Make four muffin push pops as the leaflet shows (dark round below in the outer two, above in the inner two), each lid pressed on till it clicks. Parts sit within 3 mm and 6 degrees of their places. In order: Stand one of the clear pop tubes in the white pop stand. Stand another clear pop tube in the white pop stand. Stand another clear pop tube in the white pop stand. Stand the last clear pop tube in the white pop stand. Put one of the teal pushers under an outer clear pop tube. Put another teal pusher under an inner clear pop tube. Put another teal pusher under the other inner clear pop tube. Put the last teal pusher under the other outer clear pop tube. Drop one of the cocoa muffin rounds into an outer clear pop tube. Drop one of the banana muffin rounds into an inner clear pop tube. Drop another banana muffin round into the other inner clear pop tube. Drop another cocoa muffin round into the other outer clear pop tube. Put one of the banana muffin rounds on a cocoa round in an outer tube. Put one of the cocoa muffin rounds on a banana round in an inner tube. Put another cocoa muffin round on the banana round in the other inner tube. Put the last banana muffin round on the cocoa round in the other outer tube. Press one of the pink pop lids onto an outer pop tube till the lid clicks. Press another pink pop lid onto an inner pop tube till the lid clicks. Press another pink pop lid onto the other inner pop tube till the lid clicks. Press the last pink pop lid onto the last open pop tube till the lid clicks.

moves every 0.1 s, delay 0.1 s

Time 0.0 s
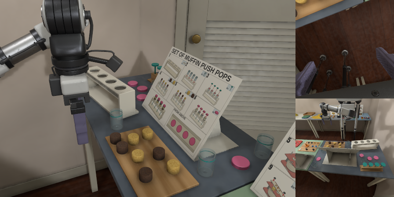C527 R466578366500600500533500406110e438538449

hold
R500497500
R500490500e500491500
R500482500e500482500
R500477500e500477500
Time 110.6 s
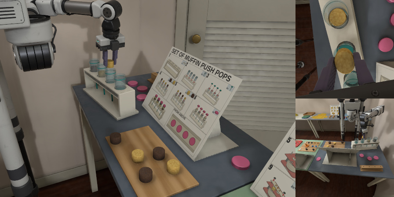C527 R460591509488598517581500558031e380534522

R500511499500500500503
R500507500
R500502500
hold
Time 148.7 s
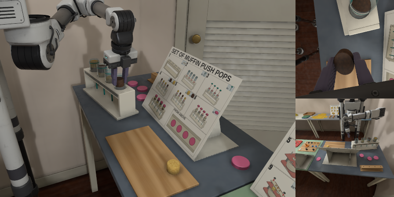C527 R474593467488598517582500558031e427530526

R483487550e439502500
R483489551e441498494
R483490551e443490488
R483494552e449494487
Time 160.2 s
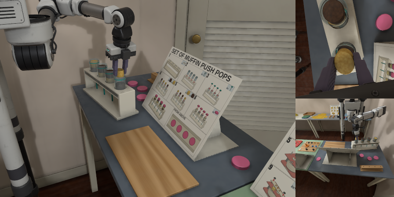C527 R473595492488598518581500558031e402531526

R500500500
R500500500500500500505
R500500500
hold
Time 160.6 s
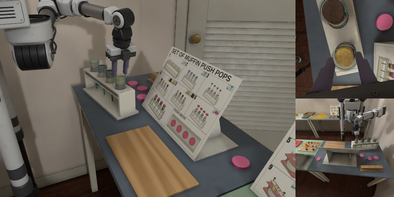C527 R473596492488598518581500558038e402532527

hold
R500500500500500500503
hold
hold
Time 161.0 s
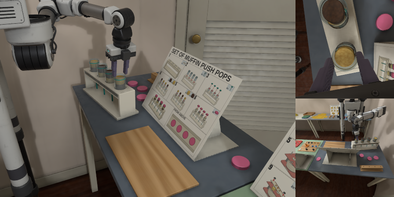C527 R473596492488598518581500558041e402532527

hold
R500500500500500500512
hold
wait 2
R505490507499501499525
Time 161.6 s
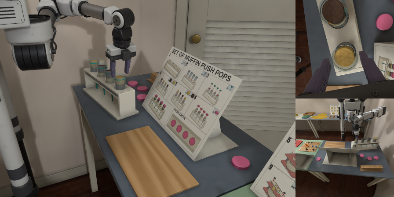C527 R473596492488598518581500558053e402532527

R511481515498503499500
R519484527497504498500
R526495537497505498500
R528509541496506498500
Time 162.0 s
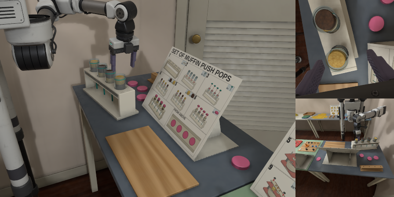C527 R477590498490598515583500555078e401532526

R527520539496506497500
R524531535497506497500
R521538529497506497500
R517545522496506498500
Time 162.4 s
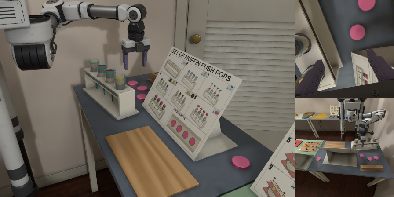C527 R487595513494599510587500549078e404540529

R512549517496505498500
R509551512497505497500
R507551508497506497500
R504545504497505498500
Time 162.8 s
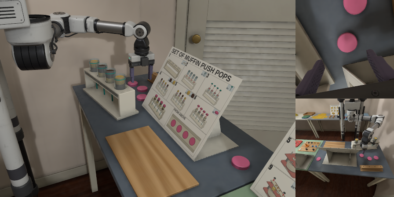C527 R494618523498600504591500541078e406553531

R502534501498504499500e499523500
R500519500499502499500
hold
hold
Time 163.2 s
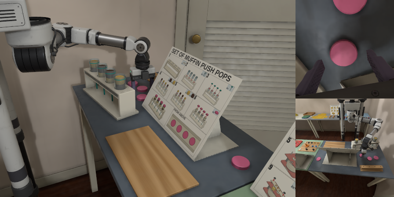C527 R495633524500600501594500535078e406563531

R500500499
R500501500
R499506501
R498512501
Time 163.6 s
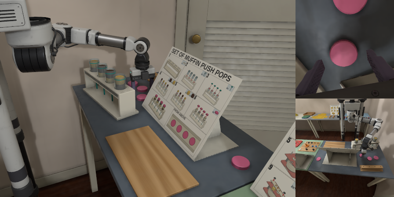C527 R495633524500600501594500535078e406563531

R499515501
R500513501
R500508500
hold
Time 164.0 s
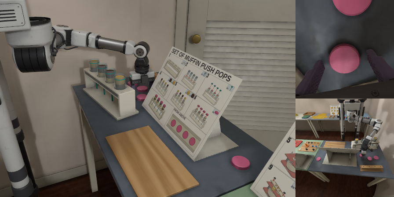C527 R494638524500600501594500535078e406565531

hold
R500500500500500500460
R500500500500500500460
R500500500500500500460
hold
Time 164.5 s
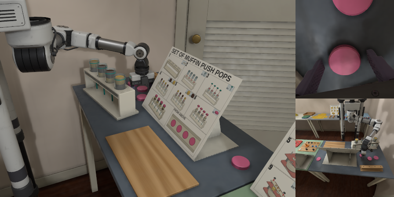C527 R494639524500600501594500535078e406566531

R500500500500500500460
R500500500500500500460
R500497500500500500490
R500485500500499500490
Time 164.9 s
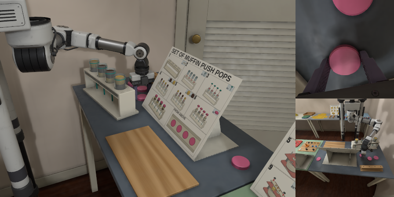C527 R494639524500600501594500535055e406566531

R498472501500498500490
R495459502500497500500
R491452503500497501500
R485450505499496501500
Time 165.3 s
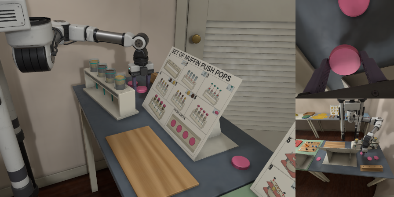C527 R493628524500600501593499538055e404560531

R480452506499496500500
R474456508500496500500e473482494
R468459510500495500500
R464464512500495500500
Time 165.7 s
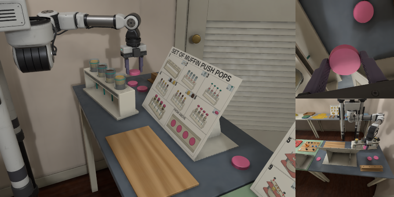C527 R483605527500600501590500544055e395549529

R460469514500496501500
R457474514500496501500
R454478515500496500500
R453483516500496500500
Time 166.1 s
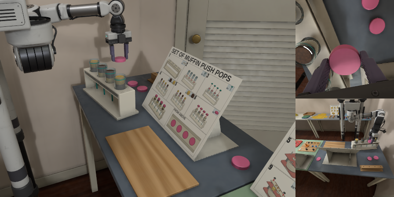C527 R466592533500600501587499550055e379543523

R451488517500495501500
R451495517499495501500
R452501516500496500500
R462510512500497500500
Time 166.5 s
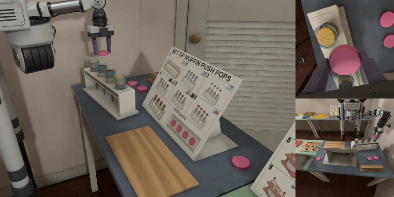C527 R445588540500600500583500556055e362543514

R475515508500497501500
R488511505
hold
hold
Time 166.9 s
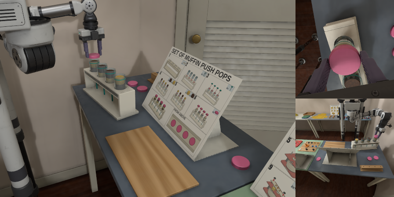C527 R435592543500600500581500558055e353547508

hold
R500504500
R500508500
R500509500
R500508500
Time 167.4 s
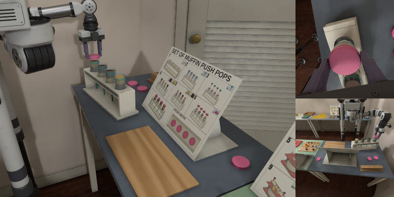C527 R435594543499600500581500558055e353547508

R500508500
R500508500
R500507500
R500507500
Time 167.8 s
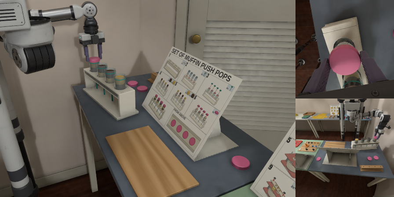C527 R435597543499600500581500558055e353549508

R500509500
R500511500500500500500
hold
hold
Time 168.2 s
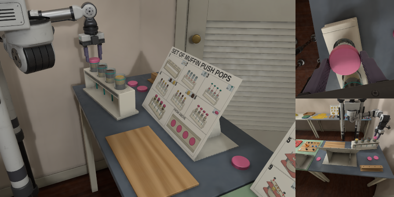C527 R435598543500600501581500558055e353550508

R501504500
R501498500
R501492499
R500487499
R500490500
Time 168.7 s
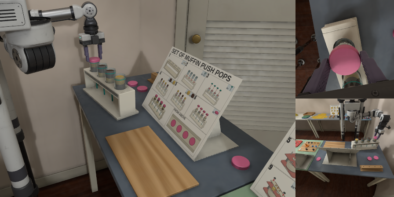C527 R435596543500600501581500558055e353549508

hold
hold
hold
R499501500
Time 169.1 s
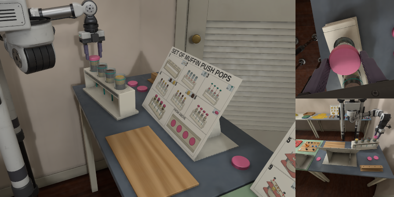C527 R435595543499600500581500558055e353548508

R499506500
R500507500
R500507500499500500523
hold
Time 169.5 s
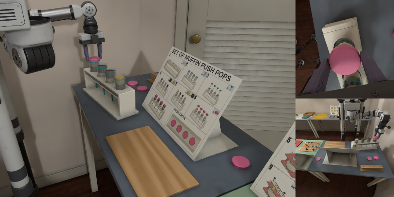C527 R435597543500600501581500558055e353549508

R500502500500500500500
hold
hold
R500500500
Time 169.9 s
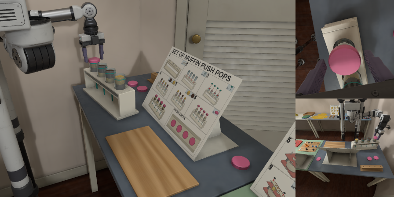C527 R435598543500600500581500558071e353549508

R500497500
R502486501
R507476503
R520476510
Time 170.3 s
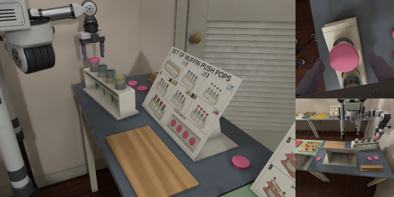C527 R436594544500600500581500558078e353548508

R534483517
R543496521
R546508522
R545519522
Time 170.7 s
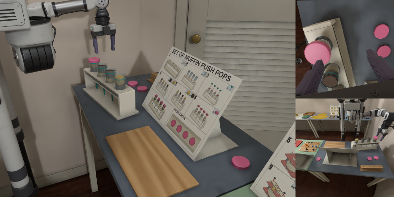C527 R451589551500600500581500558078e366543516

R542526521
R539533520
R536537518
R531542516
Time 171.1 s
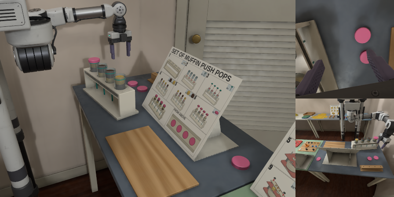C527 R468600560499600500581501558078e383547525

R526546514
R521550511
R516551508
R509545505
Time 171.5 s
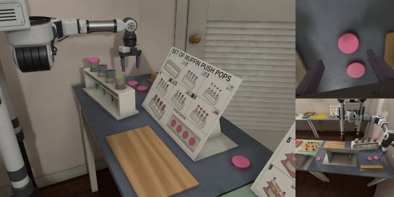C527 R479620565499600500581501558078e395557529

R503535502
R500520501
R500507500
hold
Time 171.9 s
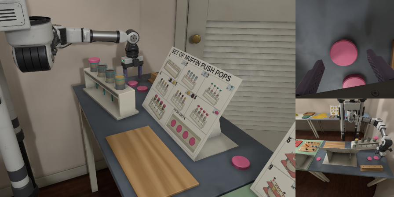C527 R480632567500600500581500558078e399564530

hold
hold
hold
R499506501
R498513502
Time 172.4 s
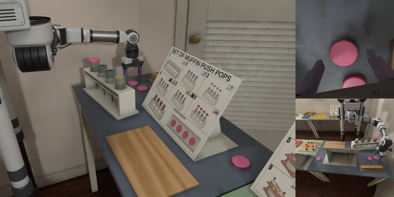C527 R480633566500600501581500558078e398564530

R498516501
R499514500e499510499
R500508500e499508499
hold
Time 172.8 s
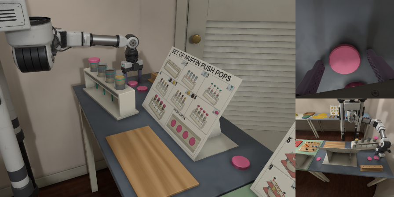C527 R480638567500600501581500558078e398567530

hold
R500500500500500500460
R500500500500500500460
R500500500500500500460
hold
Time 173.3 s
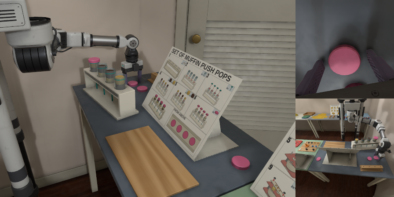C527 R480639567500600501581500558078e398568530

R500500500500500500460
R500500500500500500460
R500498500500500500490
R500486499500500500490
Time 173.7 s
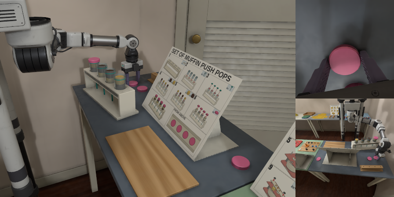C527 R480639567500600501581500558056e398568530

R498471498500500500490
R495459494
R491453489
R487452483
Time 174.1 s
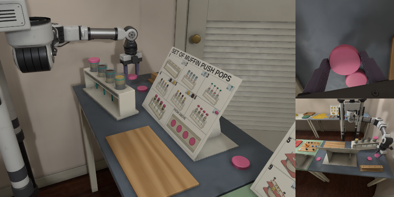C527 R478625565500600501581499558056e396562530

R483454478
R479458474
R477461472
R475465469
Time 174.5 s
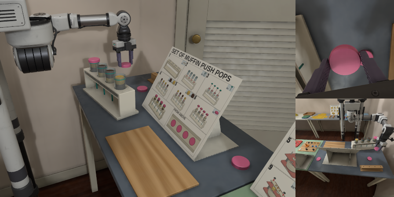C527 R471606555500600501581499558056e386552527

R474468467
R472471465e470489485
R471475463
R470482462
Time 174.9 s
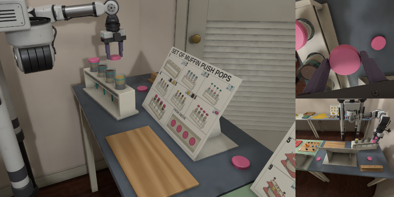C527 R461594543500600501581499558056e374545521

R470490463
R477503472
R487513482
R495512492
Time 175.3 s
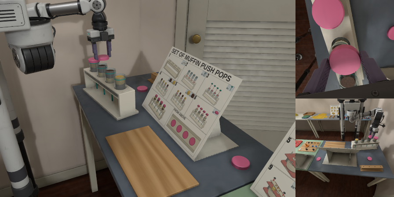C527 R449590527500600501581499558056e361543513

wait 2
R500500500
hold
R500503500
R499506500
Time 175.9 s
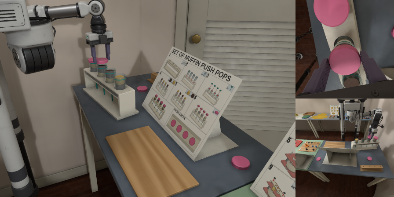C527 R448593526500600500581500558056e359545512

R499508500
R500509500
R500509500
R500508500
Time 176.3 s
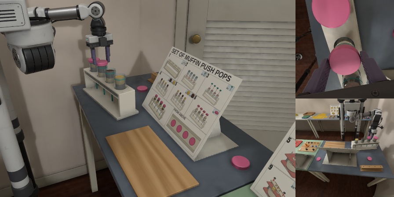C527 R448596526500600500581500558056e359547512

R500507500
R500507500
R500510500
R500512500
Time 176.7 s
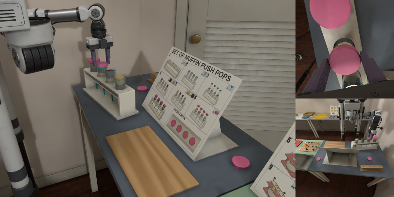C527 R448597526500600501581499558056e359548512

hold
R500508500
R500502500
R500496500
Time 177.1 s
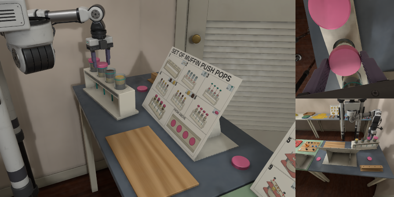C527 R448598526500600501581499558056e359548512

R500490499
R500486499
R500490500
hold
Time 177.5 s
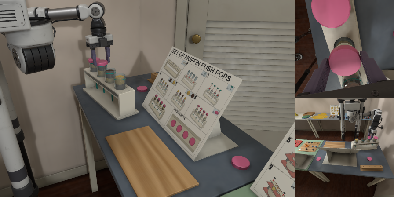C527 R448595526500600501581500558056e359546512

hold
hold
R500506500
R499512500
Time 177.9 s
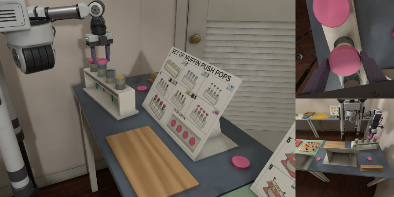C527 R448594526500600501581500558056e359546512

R499512500
R500507500500500500522
R500503500
hold
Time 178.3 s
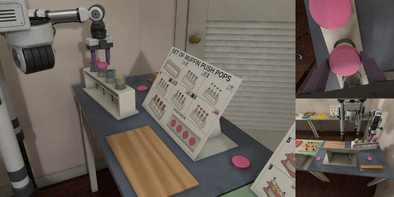C527 R447598526500600500581500558056e359548512

R500501500
hold
hold
R500498500
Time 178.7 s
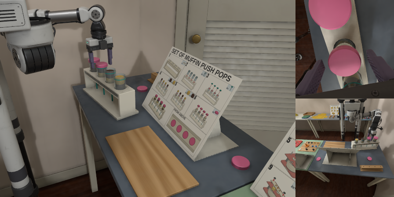C527 R447598526500600500581500558078e359548512

R502486501
R506475503
R519474509
R533481516
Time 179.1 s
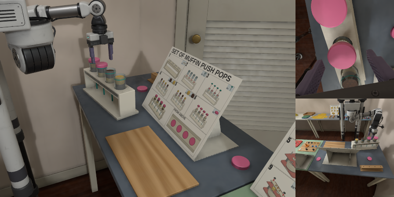C527 R449591527500600500581500558078e360545513

R544494521
R547507523
R546518523
R544526522
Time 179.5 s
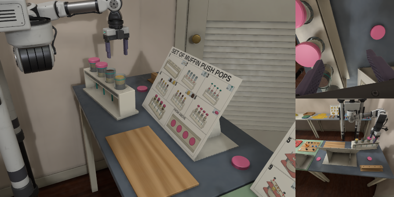C527 R468590536499600500581500558078e377542522

R541532520
R537537518
R532543516
R528547514
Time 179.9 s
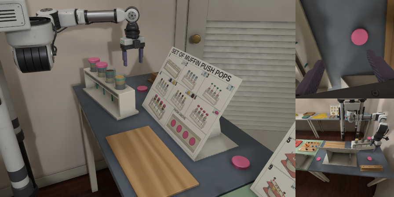C527 R485604544499600500581501558078e394547528

R522550511
R516551508
R510546505
R504536503
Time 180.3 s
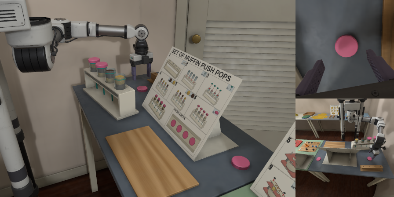C527 R493625549499600500581500558078e405558531

R501520501
R500507500
hold
hold
R499507501
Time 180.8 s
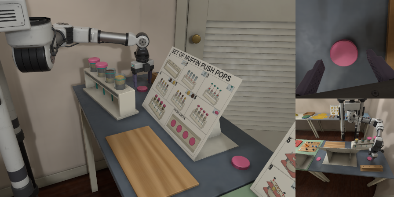C527 R494633549500600501581500558078e407563531

R498513502
R498515501
R499513500
R500508500
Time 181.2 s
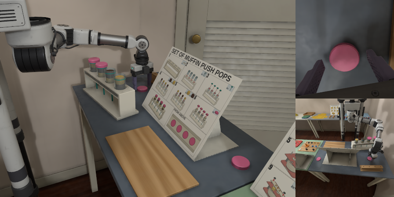C527 R493637550500600501581500558078e406565531

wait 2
R500500500500500500460
R500500500500500500460
R500500500500500500460
hold
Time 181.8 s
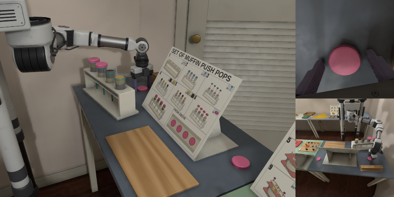C527 R493639550500600501581500558078e407566531

R500500500500500500460
R500500500500500500460
R500497500500500500490
R499485500500500500490
